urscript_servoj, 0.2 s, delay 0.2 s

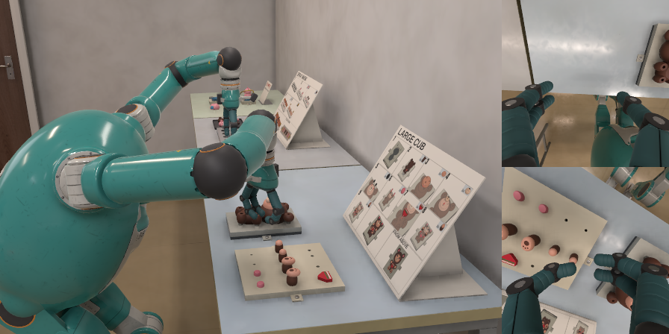R joints 123 67 -76 117 103 -89 -47, 449 -125 94, 1 1 -100, -57 82 0, 22, tips 0 -20 130, 12 19 131, -12 19 130. L joints 132 100 -72 124 -61 101 -28, 386 293 194, 0 0 -100, 9 -100 0, 94, tips 0 56 146, 12 -55 147, -12 -55 147. Torso joints 347. Base. Camera 371 -1196 596, 4 95 -32, 100 -5 -2
servoj([2.1468, 1.1671, -1.3193, 2.0423, 1.8057, -1.5535, -0.8190]) # right
rq_move(210) # right
set_thumb([0.000, -0.020, 0.130]) # right
set_index([0.012, 0.019, 0.131]) # right
set_middle([-0.012, 0.019, 0.130]) # right
servoj([2.2989, 1.7478, -1.2614, 2.1629, -1.0730, 1.7715, -0.4902]) # left
rq_move(65) # left
set_thumb([0.000, 0.056, 0.146]) # left
set_index([0.012, -0.055, 0.147]) # left
set_middle([-0.012, -0.055, 0.147]) # left
set_torso([0.347])
set_base([0.000, 0.000, 0.0000])

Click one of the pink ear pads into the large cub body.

servoj([2.0503, 1.4345, -1.2955, 2.1620, 1.8003, -1.5394, -0.9902]) # right
rq_move(211) # right
set_index([0.012, 0.019, 0.130]) # right
servoj([2.2975, 1.7473, -1.2625, 2.1632, -1.0745, 1.7708, -0.4904]) # left
rq_move(64) # left
set_thumb([0.000, 0.057, 0.146]) # left
set_base([0.000, 0.000, 0.0002])
